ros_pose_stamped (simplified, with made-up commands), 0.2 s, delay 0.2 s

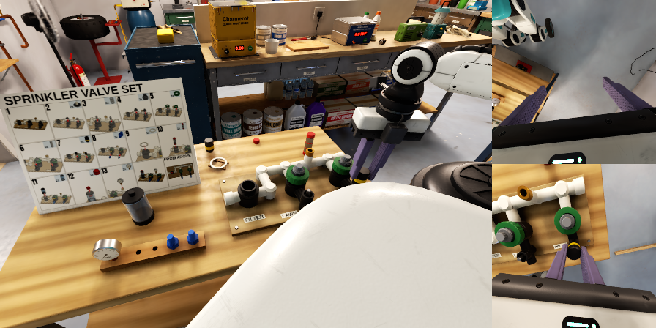R 155 -550 106, 0 0 -100, -83 -56 0, 29. L 346 440 338, 0 0 -100, 0 100 0, 128. Base. Head -50 42. Camera 124 -64 488, 48 -57 -67, -77 -64 0
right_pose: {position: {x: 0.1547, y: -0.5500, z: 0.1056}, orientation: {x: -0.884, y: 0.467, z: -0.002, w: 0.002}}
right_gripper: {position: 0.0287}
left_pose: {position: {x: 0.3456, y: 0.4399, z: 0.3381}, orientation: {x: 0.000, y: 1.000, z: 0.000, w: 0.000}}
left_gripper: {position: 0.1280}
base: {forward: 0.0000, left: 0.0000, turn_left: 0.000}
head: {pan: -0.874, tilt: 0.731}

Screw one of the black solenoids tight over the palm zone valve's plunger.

right_pose: {position: {x: 0.1544, y: -0.5503, z: 0.1055}, orientation: {x: -0.800, y: 0.600, z: -0.002, w: 0.002}}
right_gripper: {position: 0.0004}
left_pose: {position: {x: 0.3455, y: 0.4398, z: 0.3381}, orientation: {x: 0.000, y: 1.000, z: 0.000, w: 0.000}}
head: {pan: -0.872, tilt: 0.732}
